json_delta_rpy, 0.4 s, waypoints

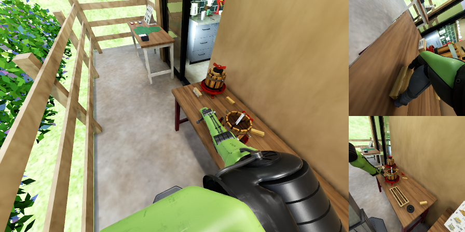R 556 -494 25, -6 -41 -91, 99 -15 1, 63, tips 15 -8 124, 15 98 126, 6 43 69, -10 40 61. Base. Head -23 53. Camera 118 -29 806, 56 -24 -80, -39 -92 0

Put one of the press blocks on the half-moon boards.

{"arm": {"position": {"x": -0.6, "y": -0.1, "z": -1.2}, "rotation": {"roll": 0.1, "pitch": 0.2, "yaw": 0.0}, "grip": 0.65, "thumb": {"thumb_x": 0.5, "thumb_y": -0.6, "thumb_z": 0.0}, "index": {"index_x": 0.1, "index_y": 1.5, "index_z": 0.0}, "middle": {"middle_x": 0.0, "middle_y": 0.0, "middle_z": -0.8}, "ring": {"ring_x": 0.0, "ring_y": 0.0, "ring_z": 0.3}}, "base": {"forward": -0.1, "left": 0.0, "turn_left": 0.0}, "head": {"pan": 0.1, "tilt": 0.0}}
